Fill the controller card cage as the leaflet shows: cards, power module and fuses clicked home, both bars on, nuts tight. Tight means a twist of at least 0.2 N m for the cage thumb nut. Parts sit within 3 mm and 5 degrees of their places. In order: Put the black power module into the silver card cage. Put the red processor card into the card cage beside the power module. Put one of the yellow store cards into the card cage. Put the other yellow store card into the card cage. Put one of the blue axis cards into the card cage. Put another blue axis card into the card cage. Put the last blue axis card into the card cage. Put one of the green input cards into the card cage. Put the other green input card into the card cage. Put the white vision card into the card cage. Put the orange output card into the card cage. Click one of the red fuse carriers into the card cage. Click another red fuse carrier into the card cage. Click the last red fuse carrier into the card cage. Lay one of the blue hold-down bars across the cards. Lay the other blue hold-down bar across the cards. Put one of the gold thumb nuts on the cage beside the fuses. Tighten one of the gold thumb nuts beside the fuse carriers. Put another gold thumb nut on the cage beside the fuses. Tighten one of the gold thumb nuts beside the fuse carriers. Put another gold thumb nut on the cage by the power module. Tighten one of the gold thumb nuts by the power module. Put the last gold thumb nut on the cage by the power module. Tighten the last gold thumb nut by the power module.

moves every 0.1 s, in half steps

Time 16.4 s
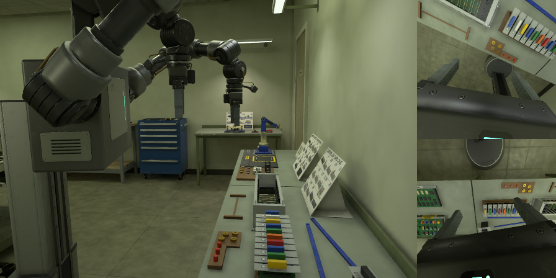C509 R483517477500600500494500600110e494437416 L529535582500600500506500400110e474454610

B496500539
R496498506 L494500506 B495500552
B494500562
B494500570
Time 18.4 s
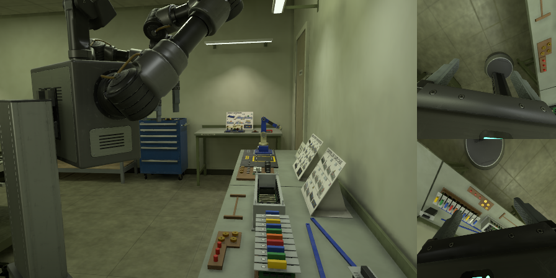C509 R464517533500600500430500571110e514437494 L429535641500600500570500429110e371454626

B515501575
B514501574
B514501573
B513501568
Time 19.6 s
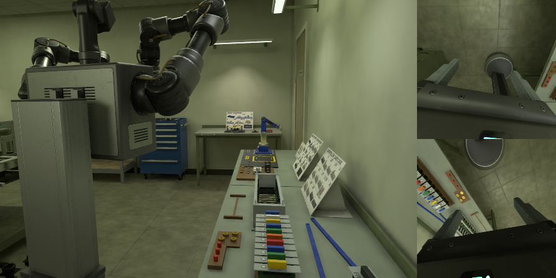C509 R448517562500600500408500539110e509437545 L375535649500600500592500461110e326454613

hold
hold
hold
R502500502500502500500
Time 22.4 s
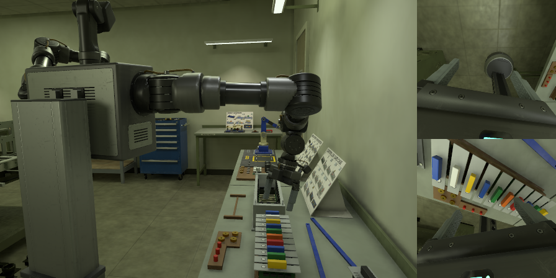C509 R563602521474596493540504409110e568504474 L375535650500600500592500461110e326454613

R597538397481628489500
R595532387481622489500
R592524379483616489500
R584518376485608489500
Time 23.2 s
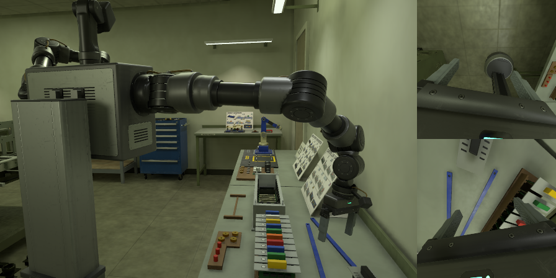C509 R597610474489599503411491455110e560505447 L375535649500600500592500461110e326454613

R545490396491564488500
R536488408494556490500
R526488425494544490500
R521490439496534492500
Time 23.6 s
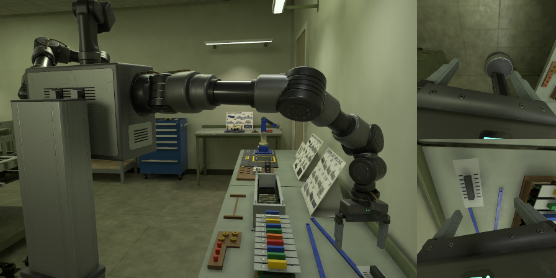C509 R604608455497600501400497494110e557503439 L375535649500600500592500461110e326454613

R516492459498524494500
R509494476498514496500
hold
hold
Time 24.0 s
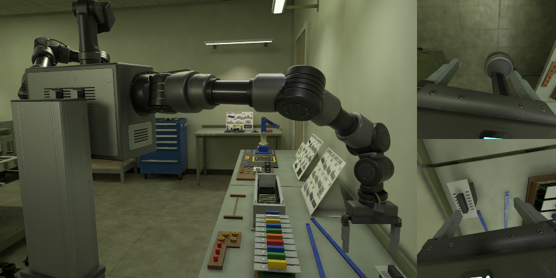C509 R606606449500600500400500506110e556503437 L375535649500600500592500461110e326454613

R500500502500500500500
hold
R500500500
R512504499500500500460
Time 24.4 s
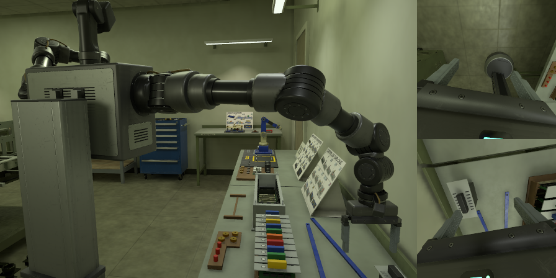C509 R607606450500600500400500506110e556503437 L375535649500600500592500461110e326454613

R534512500500502500460
R560522501500506500460
R580528502500508500460
R580532502500506500460
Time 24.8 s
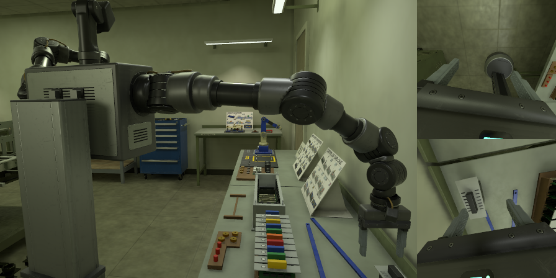C509 R617610450500600500400500509075e562507451 L375535649500600500592500461110e326454613

R558536503500502498460e520564579
R530532501500502498470e506556544
R510520496e501534518
Re500510504
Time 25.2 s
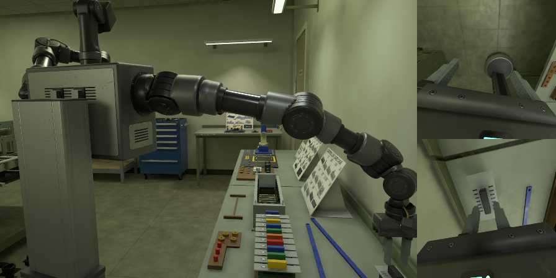C509 R625616450500600500401500511030e564518462 L375535650500600500592500461110e326454613

hold
hold
hold
hold
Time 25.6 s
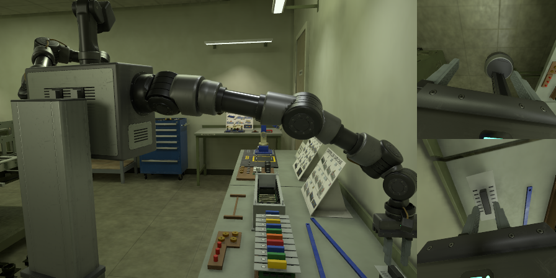C509 R625616450500600500401500511030e564517462 L375535649500600500592500461110e326454613

R502520500
R502538498500498500500
R500548500
R502542500
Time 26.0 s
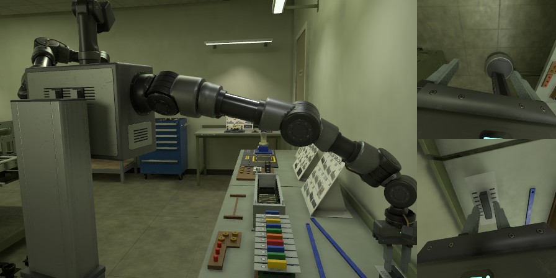C509 R625622450500600500401500510030e563524464 L375535649500600500592500461110e326454613

R500526500
R500510500
hold
R500498500500500500470
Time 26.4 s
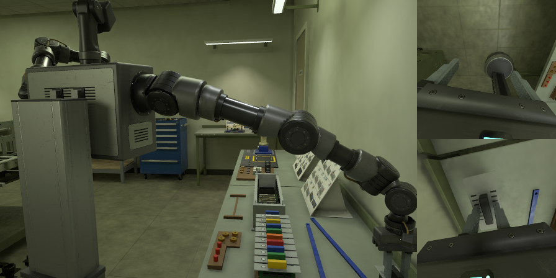C509 R625625450500600500401500510030e562528465 L375535649500600500592500461110e326454613

hold
R500500500
hold
hold
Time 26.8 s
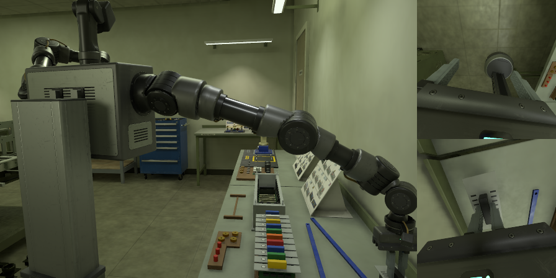C509 R625625450500600500401500510016e562529465 L375535649500600500592500461110e326454613

hold
R500472500
R502440500
R504404498
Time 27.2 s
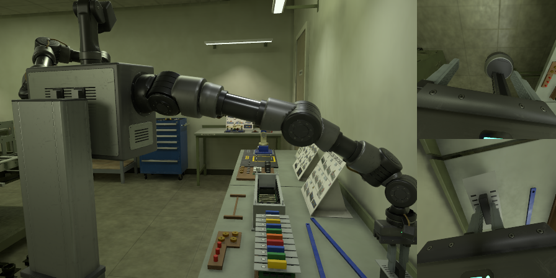C509 R626618450500600500401500510016e564522464 L375535649500600500592500461110e326454613

R498388500
R496374500
R494378502
R487388515
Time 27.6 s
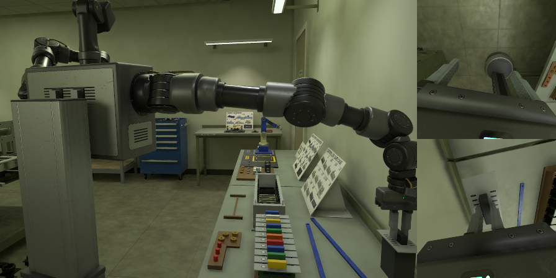C509 R625595450500600500401500510016e565509461 L375535649500600500592500461110e326454613

R473406531
R456438552
R443466567
R436486581e473496433
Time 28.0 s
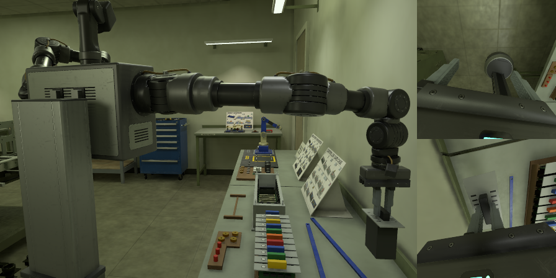C509 R617585461500600500401500510016e561504448 L375535649500600500592500461110e326454613

R432490589e482490459
R430492594e489482479 Le500498500
R431494596e498482494 Le500500498
R428496594e500482504
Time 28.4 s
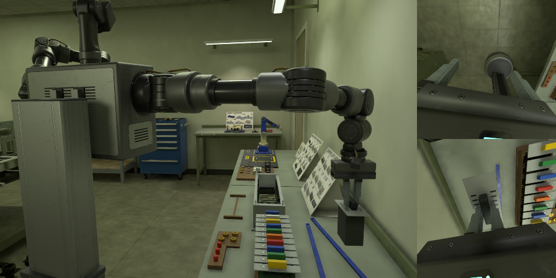C509 R604585479500600500401500510016e558501442 L375535650500600500592500461110e326454613

R428494594e507486516 Le500498498
R426492594e509494524
R426494594
R429494596
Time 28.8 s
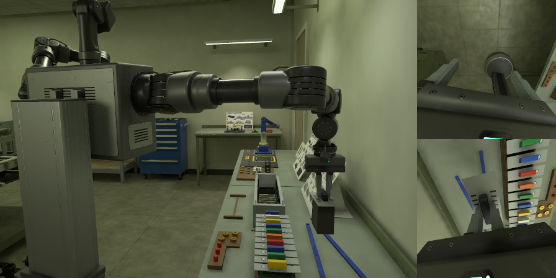C509 R590584497500600500401500510016e560500446 L375535649500600500592500461110e326453613

R428496594
R436496585
R443496573
R451496562
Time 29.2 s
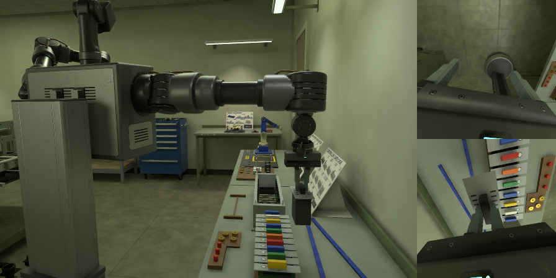C509 R578584513500600500401500510016e564502455 L375535650500600500592500461110e326453613

R453496556e514504547 Le500500500
R458494552e512500545
R472492539e510496532
Re505498516
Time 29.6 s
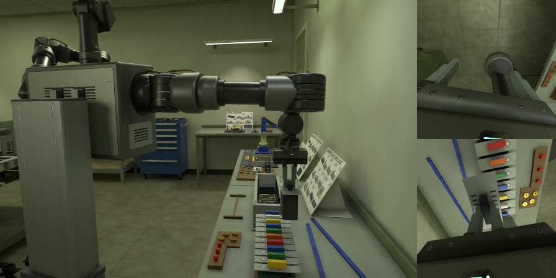C509 R571584522500600500401500510016e566503463 L375535650500600500592500461110e326453613

hold
hold
hold
R498496500
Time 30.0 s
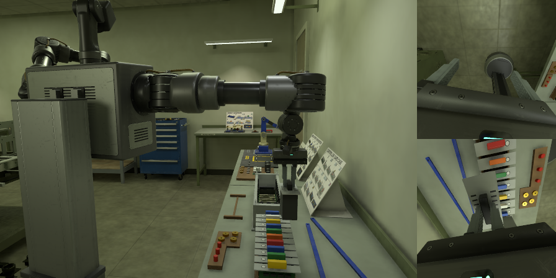C509 R571584522500600500401500510016e566503464 L375535649500600500592500461110e326453613

B501500501
B506500504
B514500509
B523500516
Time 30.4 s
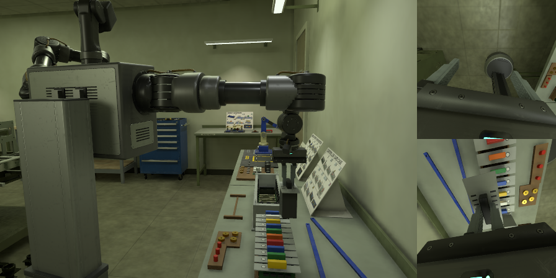C509 R572584527500600501400500509016e567503468 L374534651500600500593500462110e326453615

B532501522
B540501528
R498498510 L496504508 B547502532
B554502536
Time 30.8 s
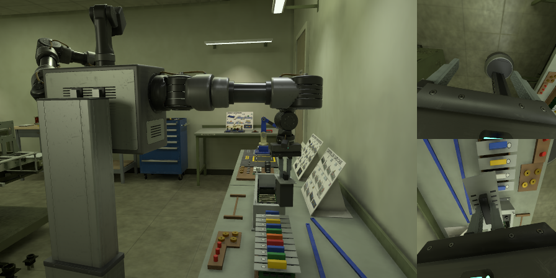C509 R575584559500600501400500500016e575503495 L367535666500600500596500470110e323453623

B560502539
B565502541
B568503544
B570503546
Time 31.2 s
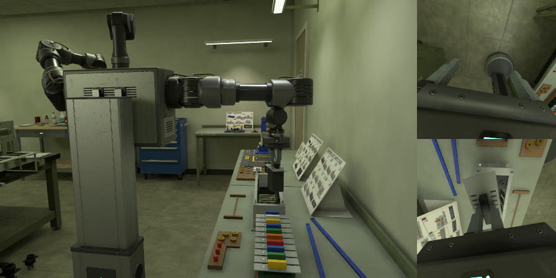C509 R575584606500600500401500488016e583503542 L355535685500600500598500483110e317453637

B571503545
B573503546
B570503545
B568503544
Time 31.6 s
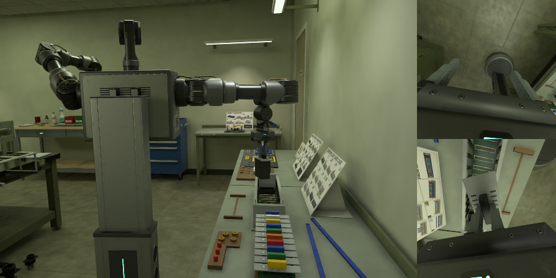C509 R568584657500600500403500474016e584503594 L339535706500600500600500496110e308453652

B564503541
B561503538
B555502534
B549502530
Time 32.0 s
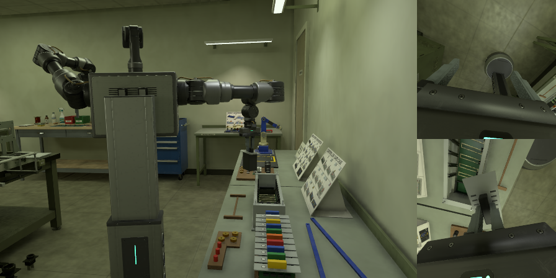C509 R557584697500600500407500464016e580503638 L324535721500600500600500507110e299453664

B541501526
B534501521
R502494492 B525501515
R502494492 L502498494 B516501511
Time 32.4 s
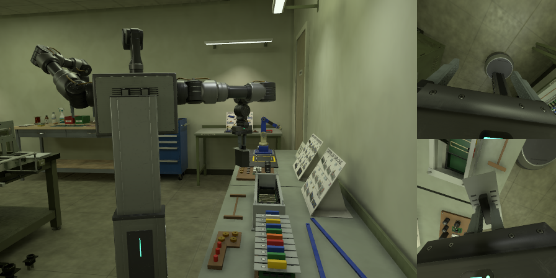C509 R549584718500600500409500458016e575503664 L316535728500600500599500513110e293453670

hold
B502501497
B502501489
B504501480
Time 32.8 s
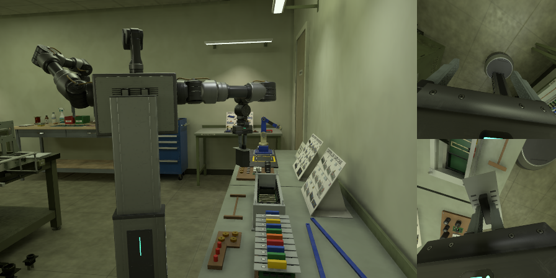C509 R551584716500600501408500460016e576503665 L318535730500600500599500512110e293453673

B506500471
R500498504 L500502506 B509500463
R502498500 L502500504 B511500455
B512500447
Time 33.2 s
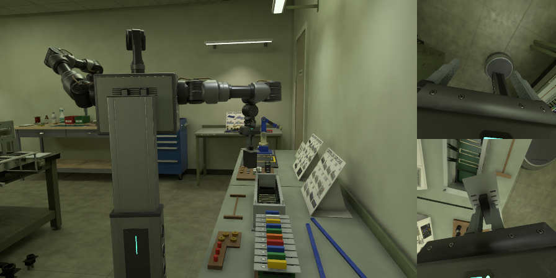C509 R562584705500600500404500470016e580503652 L332535746500600500600500500110e300453690

L502498498 B513500440
B514500434
R500496498 B516499427
R500496500 L500500502 B517499423
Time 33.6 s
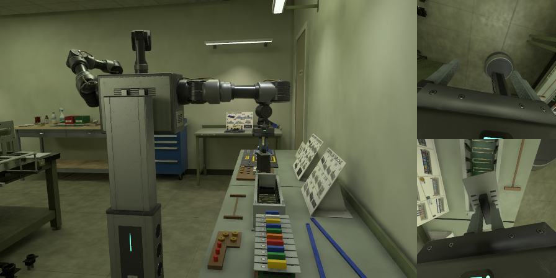C509 R578584682500600500401500490016e585503628 L360535767500600500598500481110e317453717

L502500502 B518499420
B519499416
R500496496500502500500 B519499414
B519499412
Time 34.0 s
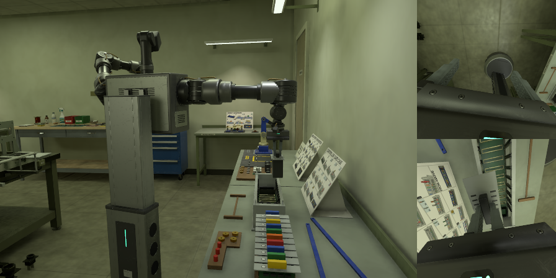C509 R590584651500600500401500514016e584503597 L399535785500600500591500458110e345453747

B520499411
L498500498 B520499413
B519499414
B518499417
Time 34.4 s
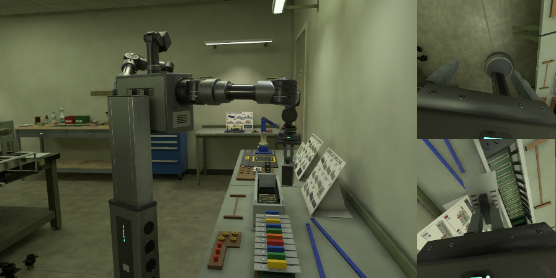C509 R595584617500600500407500538016e575503566 L442535794500600500578500437110e380453770

B517499421
B517499426
R498494500 B515499431
B514499437
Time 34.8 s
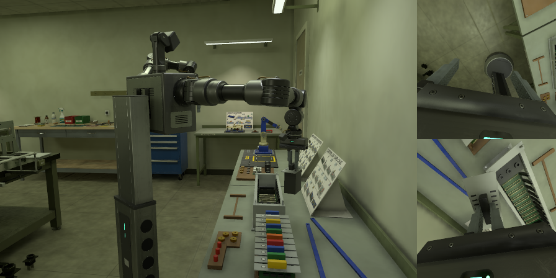C509 R592584587500600500417500556016e562503541 L479535792500600500563500422110e415453782

L496500502 B513499445
B511499453
R498496502 B509499461
L494500500 B507499469
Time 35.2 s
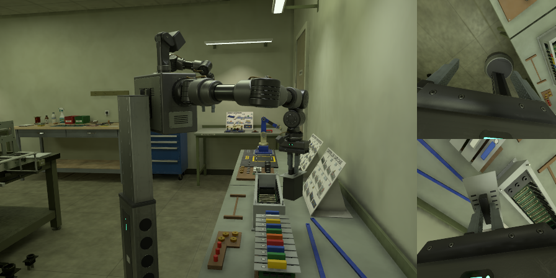C509 R587584570500600500426500567016e550503526 L503535788500600500552500415110e439453786

R498496502 B505500479
R498494504500498500500 L494500502 B503500488
hold
L494500504
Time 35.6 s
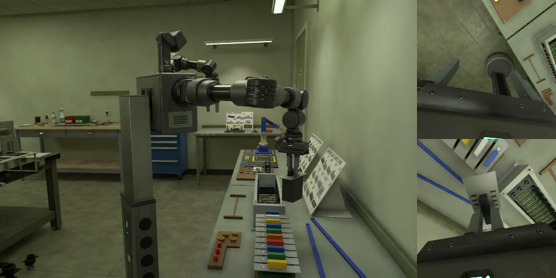C509 R586584566500600501427500569016e546503523 L508535786500600500549500413110e447453787

hold
hold
R500496500
hold
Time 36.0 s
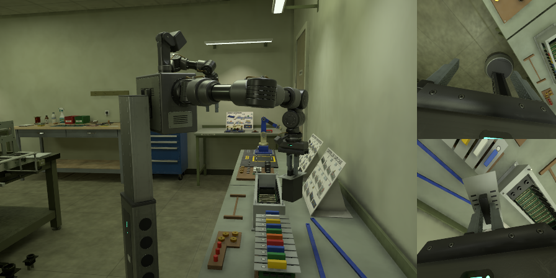C509 R586584566500600500427500568016e547503523 L507535786500600500550500413110e446453787

hold
hold
hold
hold
hold
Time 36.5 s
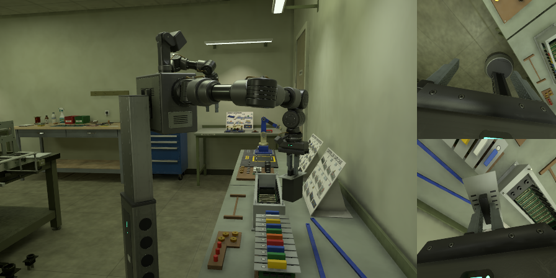C509 R586584566500600500427500568016e547503523 L507535787500600500550500413110e446453787

R499496524500488500500
R498498550500476500500
R498498576500466500500
R496498588500462500500e550494550 Le500500500
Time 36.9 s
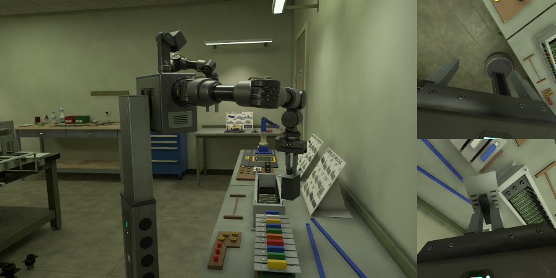C509 R586584574500600500419500558016e552504527 L507535786500600500550500413110e446453787

R497496596500458500500e557482557
R499496594500458500500e555478565
R498498590500458500500e553476567
R496498590500458500500e552470574
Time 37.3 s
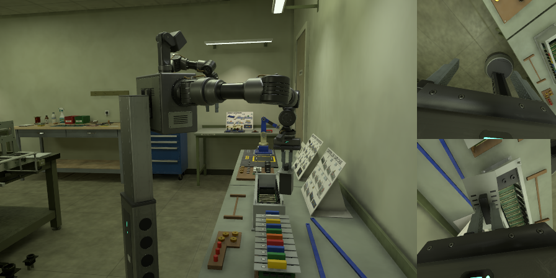C509 R586585593500600500405500532016e563500540 L507535787500600500550500413110e446453787

R497498592500458500500e550468578
R497496592500458500500e546464584
R498496592500460498500e540472584
R498496592502458498500e536482586
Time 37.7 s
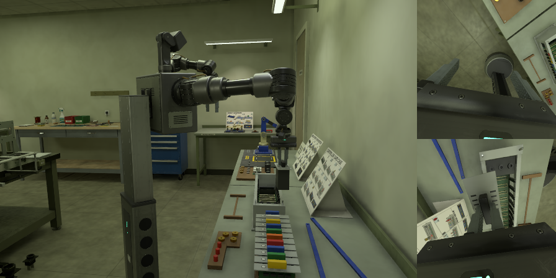C509 R585585611500600500400500504016e572494556 L507535787500600500550500413110e446453787

R497498592502458500500e532492585
R497498592500458500500e528492591
R496502588500458500500e523498593
R498496592500458500500e518492591
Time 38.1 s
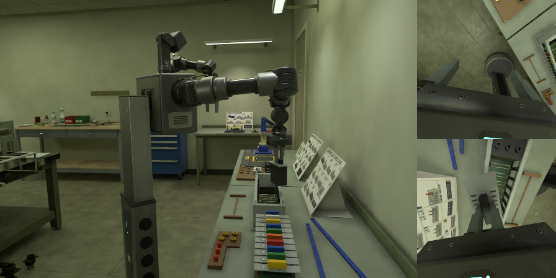C509 R585586629500600500403500475016e578493574 L507535786500600500550500413110e446454787

R498494592502460500500
R496498590500460500500
R497498592502458498500
R498498592500458498500
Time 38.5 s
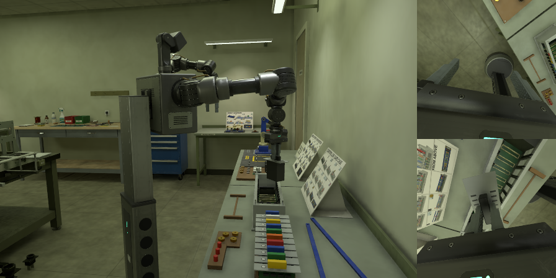C509 R585586648500600500414500448016e580492592 L507535787500600500550500413110e446454787

R498498592500458500500
R498498590500458500500
R496498590502458500500
R497496592502458498500e484492591
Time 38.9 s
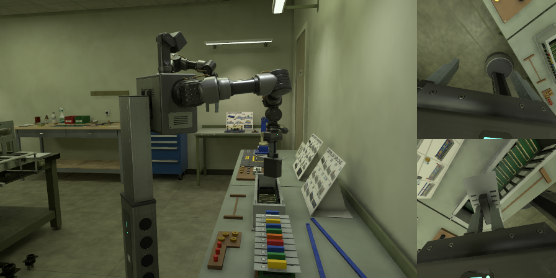C509 R584586666499600500433500426016e579493610 L507535787500600500550500413110e446454787

R496496590500460498500e479492595
R498498592500458498500e475494593
R497500592500458500500e469500594
R498498592502458500500e464510592
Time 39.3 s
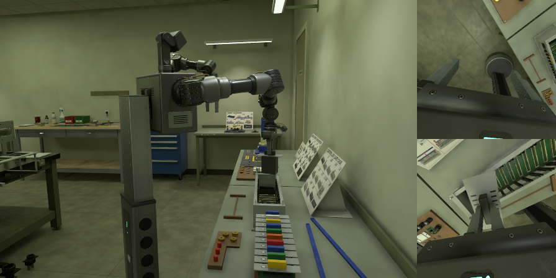C509 R584587684499600500457499410016e574492629 L507535787500600500550500413110e446453787

R498500592502458500500e460512590
R498508584502460498500e454518588
R497526562500472498500e461524572
R498542536500484498500e474532547
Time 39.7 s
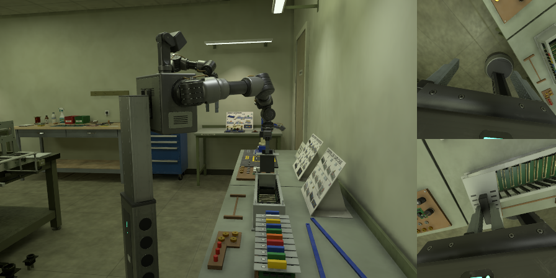C509 R584590701500600500482500402016e566496647 L507535787500600500550500413110e446453787

R499534512
hold
hold
hold
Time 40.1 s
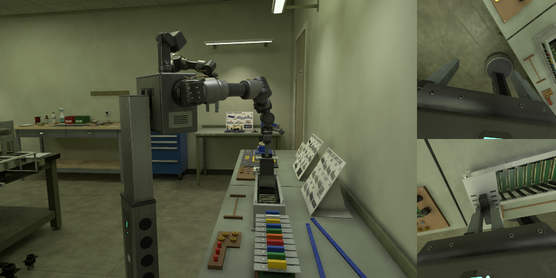C509 R584594702500600500485500401016e564499649 L507535787500600500550500413110e446453787

hold
hold
hold
hold
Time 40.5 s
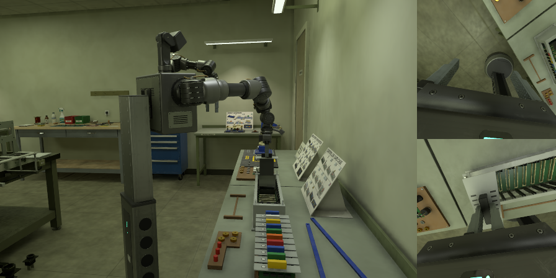C509 R584594703500600500484500401016e564499649 L507535787500600500550500413110e446453787

hold
R502508498
R504522498
R502534498
